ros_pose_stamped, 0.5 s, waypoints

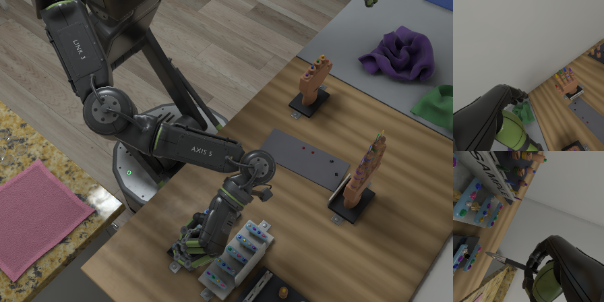R 524 -420 915, -65 -64 -40, 73 -67 -11, 1, tips 17 39 107, 18 56 110, 4 55 115, -10 43 56, -22 42 51. L 523 95 1200, 0 0 -100, -100 0 0, 96, tips 15 12 123, 21 -106 124, 4 -106 125, -13 -107 122, -28 -104 102. Base. Camera 834 -586 1757, -38 40 -84, 77 64 -4
right_pose: {position: {x: 0.5241, y: -0.4195, z: 0.9154}, orientation: {x: 0.754, y: 0.364, z: -0.517, w: 0.177}}
right_gripper: {position: 0.0012}
right_thumb: {thumb_x: 0.0170, thumb_y: 0.0392, thumb_z: 0.1071}
right_index: {index_x: 0.0183, index_y: 0.0557, index_z: 0.1101}
right_middle: {middle_x: 0.0040, middle_y: 0.0553, middle_z: 0.1152}
right_ring: {ring_x: -0.0101, ring_y: 0.0426, ring_z: 0.0563}
right_little: {little_x: -0.0218, little_y: 0.0420, little_z: 0.0512}
left_pose: {position: {x: 0.5227, y: 0.0949, z: 1.2005}, orientation: {x: 0.708, y: -0.707, z: -0.002, w: 0.001}}
left_gripper: {position: 0.0960}
left_thumb: {thumb_x: 0.0151, thumb_y: 0.0120, thumb_z: 0.1231}
left_index: {index_x: 0.0211, index_y: -0.1057, index_z: 0.1242}
left_middle: {middle_x: 0.0040, middle_y: -0.1062, middle_z: 0.1253}
left_ring: {ring_x: -0.0125, ring_y: -0.1069, ring_z: 0.1215}
left_little: {little_x: -0.0281, little_y: -0.1044, little_z: 0.1022}
base: {forward: 0.0000, left: 0.0000, turn_left: 0.000}

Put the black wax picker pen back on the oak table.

right_pose: {position: {x: 0.5249, y: -0.4183, z: 0.9458}, orientation: {x: 0.756, y: 0.361, z: -0.518, w: 0.176}}
right_gripper: {position: 0.0005}
right_thumb: {thumb_x: 0.0197, thumb_y: 0.0557, thumb_z: 0.0936}
right_index: {index_x: 0.0238, index_y: 0.0342, index_z: 0.0925}
right_middle: {middle_x: 0.0046, middle_y: 0.0497, middle_z: 0.1117}
right_ring: {ring_x: -0.0102, ring_y: 0.0427, ring_z: 0.0561}
right_little: {little_x: -0.0214, little_y: 0.0421, little_z: 0.0513}
left_pose: {position: {x: 0.5219, y: 0.0948, z: 1.2011}, orientation: {x: 0.708, y: -0.707, z: -0.002, w: 0.001}}
base: {forward: -0.0001, left: 0.0001, turn_left: 0.000}
